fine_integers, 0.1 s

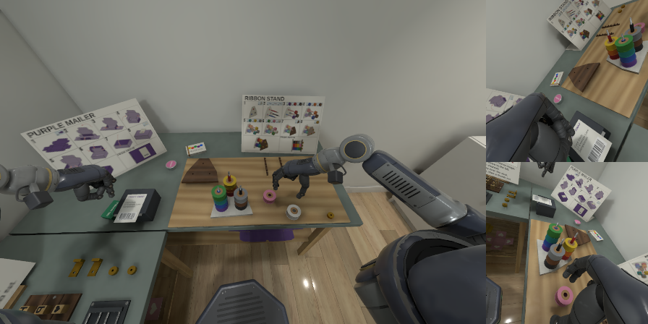R 387 -207 175, -15 13 -98, 62 79 1, 62, tips 15 8 124, 24 85 125, 6 85 126, -10 41 65, -22 39 59. L 433 349 211, 0 -1 -100, -82 57 -1, 0, tips 21 -44 80, 18 -48 124, 6 -44 75, -10 -40 66, -23 -38 59. Base. Camera 111 -12 641, 67 -10 -73, -15 -99 0
38680,-20687,17525,-9624,-27872,-1122,6231,1510,780,12431,2427,8483,12535,642,8539,12558,-967,4086,6515,-2178,3941,5889,43292,34909,21137,-14507,27862,-98,0,2132,-4425,8012,1759,-4756,12449,588,-4359,7475,-979,-4029,6596,-2269,-3850,5942,0,0,0

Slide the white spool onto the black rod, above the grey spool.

37704,-24491,15134,-9884,-27696,-987,6256,1518,788,12430,2425,8501,12535,639,8557,12560,-966,3984,6579,-2165,3949,5910,43290,34903,21113,-14509,27863,-100,0,2097,-4387,7978,1758,-4754,12472,589,-4360,7467,-1021,-4053,6560,-2268,-3850,5935,-6,-8,-3
